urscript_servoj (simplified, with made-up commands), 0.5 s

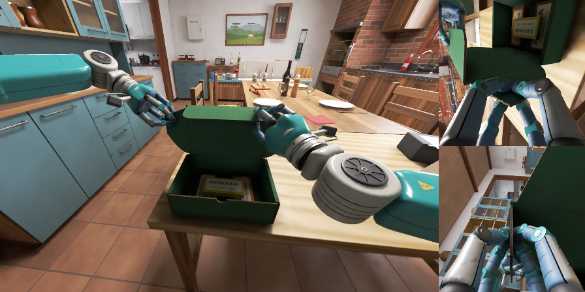R joints 33 33 -66 109 -58 -50 -40, 505 -58 990, 91 40 13, -19 65 -74, 0, tips 0 -7 122, 7 0 121, 0 6 123, -9 0 121. L joints 51 40 -39 62 112 -79 -27, 541 178 951, -9 -81 -58, -76 43 -49, 1, tips 0 9 120, 10 0 122, 0 -5 122, -6 0 123. Torso joints 493. Base. Head 5 32. Camera 165 8 1109, 85 8 -53, 9 -100 0
right: servoj([0.5830, 0.5837, -1.1520, 1.8950, -1.0111, -0.8703, -0.7017])
right: rq_move(254)
right: set_thumb([0.000, -0.007, 0.122])
right: set_index([0.007, 0.000, 0.121])
right: set_middle([0.000, 0.006, 0.123])
right: set_ring([-0.009, 0.000, 0.121])
left: servoj([0.8915, 0.6978, -0.6749, 1.0857, 1.9598, -1.3747, -0.4758])
left: rq_move(253)
left: set_thumb([0.000, 0.009, 0.120])
left: set_index([0.010, 0.000, 0.122])
left: set_middle([0.000, -0.005, 0.122])
left: set_ring([-0.006, 0.000, 0.123])
set_torso([0.493])
set_base([0.000, 0.000, 0.0000])
set_head([0.0927, 0.5549])

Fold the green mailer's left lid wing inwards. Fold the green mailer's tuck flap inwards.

right: servoj([0.7098, 0.6529, -1.1102, 2.0798, -0.3810, -1.0096, -0.9405])
right: rq_move(255)
right: set_thumb([0.000, 0.016, 0.104])
right: set_index([-0.016, 0.001, 0.104])
right: set_middle([0.000, -0.028, 0.088])
right: set_ring([0.015, 0.001, 0.104])
left: servoj([0.8902, 0.7008, -0.6737, 1.0880, 1.9598, -1.3753, -0.4733])
left: rq_move(255)
left: set_thumb([0.000, -0.005, 0.111])
left: set_index([-0.019, -0.002, 0.099])
left: set_middle([0.000, 0.027, 0.091])
left: set_ring([0.028, -0.002, 0.090])
set_head([0.0947, 0.5548])
